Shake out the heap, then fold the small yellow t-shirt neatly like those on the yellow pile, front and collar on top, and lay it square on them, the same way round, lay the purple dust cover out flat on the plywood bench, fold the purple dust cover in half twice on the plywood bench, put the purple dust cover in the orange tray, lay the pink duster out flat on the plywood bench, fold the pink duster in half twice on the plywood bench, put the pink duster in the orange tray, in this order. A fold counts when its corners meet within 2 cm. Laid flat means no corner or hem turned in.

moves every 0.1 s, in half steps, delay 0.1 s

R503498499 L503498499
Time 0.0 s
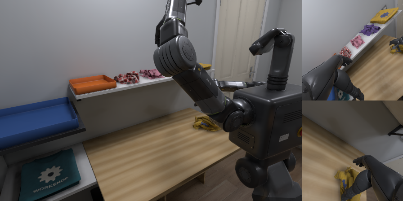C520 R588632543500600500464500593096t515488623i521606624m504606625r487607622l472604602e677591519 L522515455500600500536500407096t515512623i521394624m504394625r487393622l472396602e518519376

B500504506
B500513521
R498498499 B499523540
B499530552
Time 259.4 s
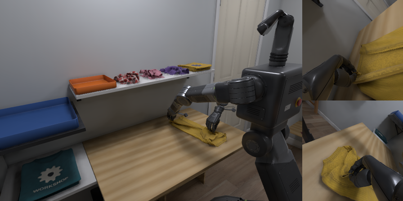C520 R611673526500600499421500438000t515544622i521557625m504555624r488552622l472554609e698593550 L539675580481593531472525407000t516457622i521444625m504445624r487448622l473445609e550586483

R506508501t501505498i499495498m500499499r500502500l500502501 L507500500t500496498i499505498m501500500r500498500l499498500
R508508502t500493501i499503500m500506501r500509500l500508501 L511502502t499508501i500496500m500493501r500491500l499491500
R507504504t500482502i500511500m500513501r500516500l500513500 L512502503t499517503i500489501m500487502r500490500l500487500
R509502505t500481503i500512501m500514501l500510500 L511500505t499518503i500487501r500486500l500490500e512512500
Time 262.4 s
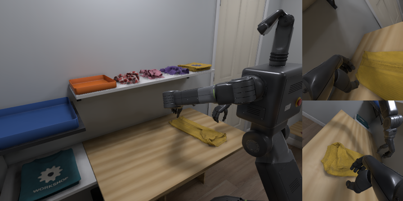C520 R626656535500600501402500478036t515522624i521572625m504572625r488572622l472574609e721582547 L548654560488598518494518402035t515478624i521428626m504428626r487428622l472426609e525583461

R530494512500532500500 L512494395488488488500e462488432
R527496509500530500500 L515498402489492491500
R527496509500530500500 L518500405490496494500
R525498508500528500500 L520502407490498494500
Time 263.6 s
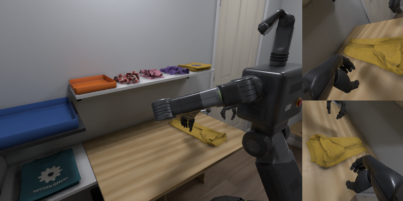C520 R642655539500600500407500538036t515522624i521572625m504572625r488572622l472574609e738580536 L560652502499600501506501400035t515478624i521428626m504428626r487428622l472426609e511580422

L506500483
hold
hold
hold
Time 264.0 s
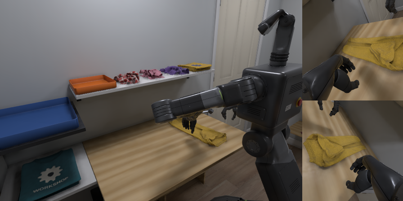C520 R643655539500600500409500541036t515522624i521572625m504572625r488572622l472574609e739580535 L562652499500600500505500400035t515478624i521428626m504428626r487428622l472426609e511581418

hold
hold
R501500498 L499498502
L498500503
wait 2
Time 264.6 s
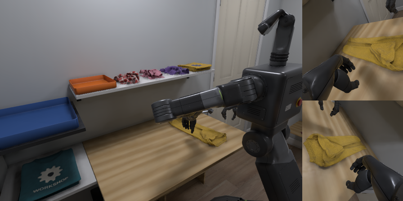C520 R643655539500600500409500541036t515522624i521572625m504572625r488572622l472574609e739580535 L561652499500600500505500400035t515478624i521428626m504428626r487428622l472426609e511580419

hold
R501498498 L502498497 B501500500
R503498495 L504498493 B503500500
R506500487 L507500488 B506500500
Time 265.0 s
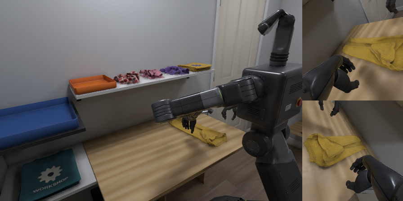C520 R643655539500600501409500541036t515522624i521572625m504572625r488572622l472574609e739580535 L562652499500600500505500400035t515478624i521428626m504428626r487428622l472426609e511581419

R508500484 L509500485 B509500500
R511500481 L511500481 B512500500
R514500481 L512500480 B514500500
R515500476 L514500478 B515500500
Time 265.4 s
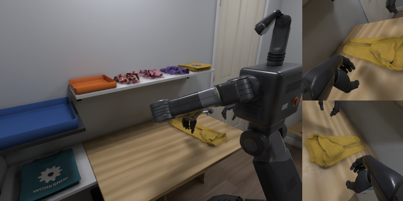C520 R643655539500600501409500541036t515522624i521572625m504572625r488572622l472574609e739580537 L562652499500600500506500400035t515478624i521428626m504428626r487428622l472426609e510581420

R515498476 L515500476 B514500500
R514498478 L514500478 B513500500
R512498480 L512498480 B511500500
R509500482 L509498482 B509500500
